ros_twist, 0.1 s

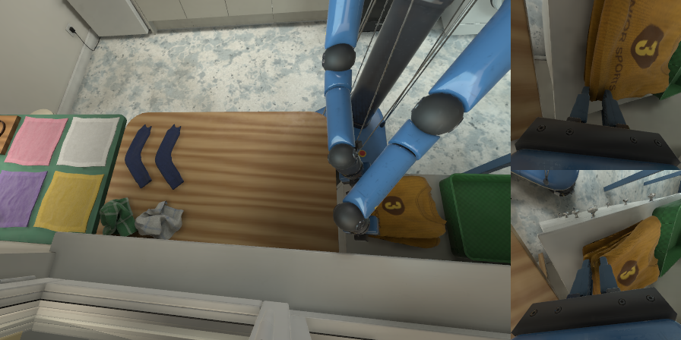R 478 163 204, -16 52 -84, -43 73 53, 18. L 616 243 203, -19 47 -86, -43 75 50, 26. Base. Camera 815 42 1028, -20 -27 -94, -56 82 -12

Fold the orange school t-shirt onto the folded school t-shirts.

right_twist: {linear: {x: 0.000, y: 0.000, z: 0.000}, angular: {x: 0.00, y: 0.00, z: 0.00}}
right_gripper: {position: 0.026}
left_twist: {linear: {x: 0.000, y: 0.000, z: 0.000}, angular: {x: 0.00, y: 0.00, z: 0.00}}
left_gripper: {position: 0.026}
cmd_vel: {linear: {x: 0.000, y: 0.000}, angular: {z: 0.00}}
